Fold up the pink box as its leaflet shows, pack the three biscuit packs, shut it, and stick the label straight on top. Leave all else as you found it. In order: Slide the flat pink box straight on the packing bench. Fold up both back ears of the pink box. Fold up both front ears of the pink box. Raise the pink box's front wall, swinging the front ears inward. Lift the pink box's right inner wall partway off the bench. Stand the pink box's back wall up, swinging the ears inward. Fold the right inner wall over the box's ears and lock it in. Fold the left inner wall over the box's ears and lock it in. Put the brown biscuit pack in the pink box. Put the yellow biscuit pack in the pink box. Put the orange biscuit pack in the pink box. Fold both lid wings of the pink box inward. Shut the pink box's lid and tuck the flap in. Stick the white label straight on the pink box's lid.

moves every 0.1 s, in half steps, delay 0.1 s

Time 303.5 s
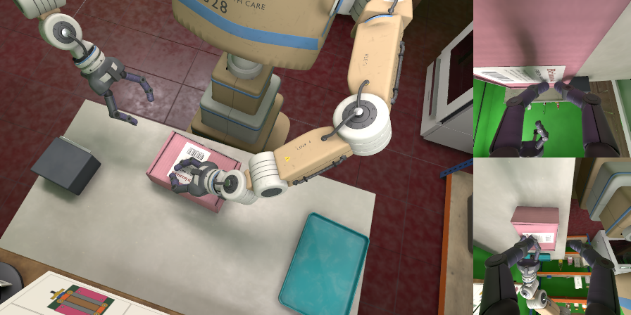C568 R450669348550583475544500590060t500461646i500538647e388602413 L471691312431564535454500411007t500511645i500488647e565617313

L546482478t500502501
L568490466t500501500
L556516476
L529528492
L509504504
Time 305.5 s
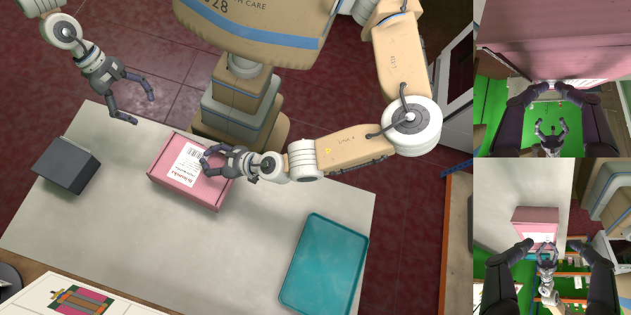C568 R450669348550583475544500590060t500461646i500538647e388602413 L490692324430563534455499411007t500511645i500488647e585614310

L507488504t500502502
L513464500500500496500t500509502i500493500
L529442490497500492500t500521500i500481500
L554440480495500488500t500524499i500475500
L573444473493500483500i500481500
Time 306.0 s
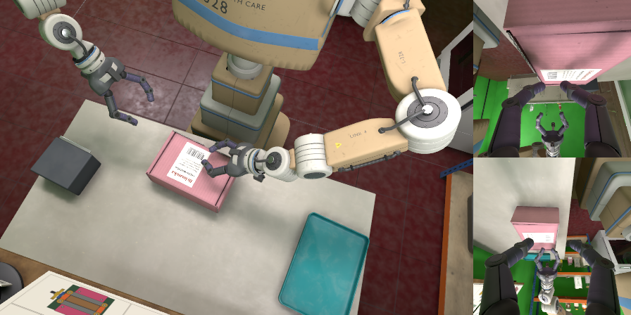C568 R450669348550583475544500590060t500461646i500538647e388602413 L495685322433567533455500411033t500527647i500477647e589609311

L584448470490500480500
L587448467488500479500
L587450467490502480500e548460519
L573458473494502481500e537474516
L557466479494500484500
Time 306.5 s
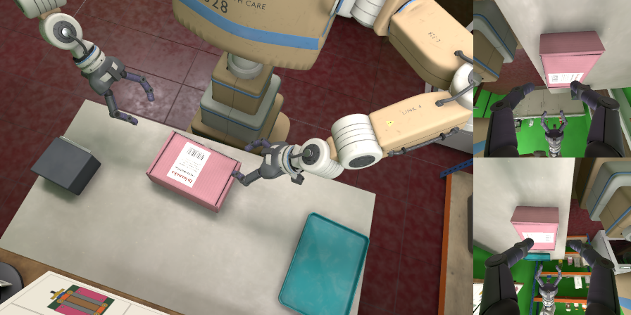C568 R450669348550583475544500590060t500461646i500538647e388602413 L516672314445579527455499411060t500539646i500463647e603594315

L532480489
hold
hold
hold
hold
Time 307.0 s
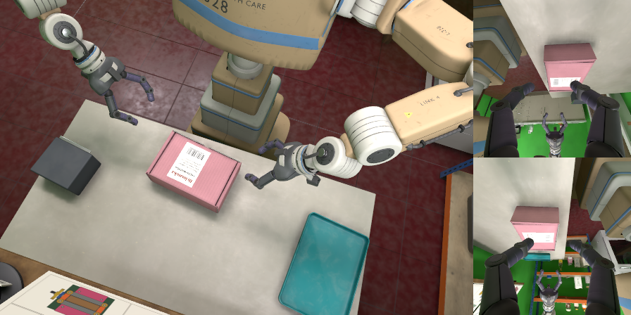C568 R450669348550583475544500590060t500461646i500538647e388602413 L522670312450583525455500410060t500539646i500462647e607591317

hold
hold
hold
hold
hold
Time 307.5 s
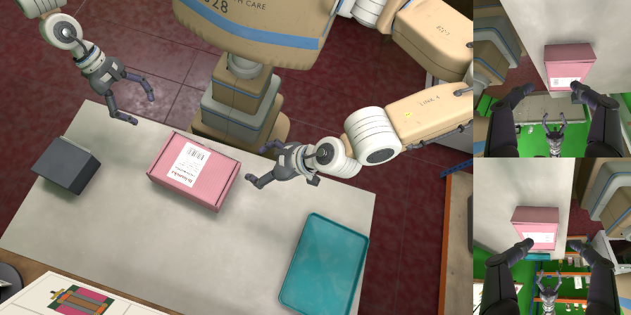C568 R450669348550583475544500590060t500461646i500538647e388602413 L522669312450583525455500411060t500539646i500462647e607591317

hold
hold
hold
hold
hold
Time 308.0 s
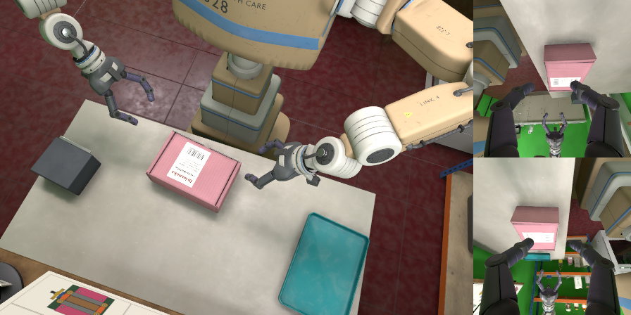C568 R450669348550583475544500590060t500461646i500538647e388602413 L522669312450583525455500411060t500539646i500462647e607591317

done
